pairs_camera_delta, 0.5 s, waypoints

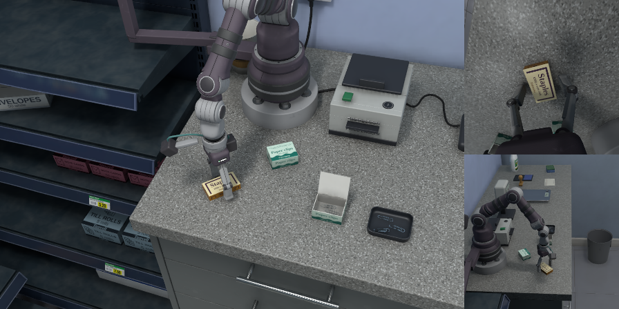R -22 54 1067, 8 69 72, -42 -63 65, 56. Camera 1733, -8 -69 -72

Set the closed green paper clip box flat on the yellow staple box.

position x=+6 y=-27 z=-22 rotation rx=+0.1 ry=+0.9 rz=+0.9 grip=+4
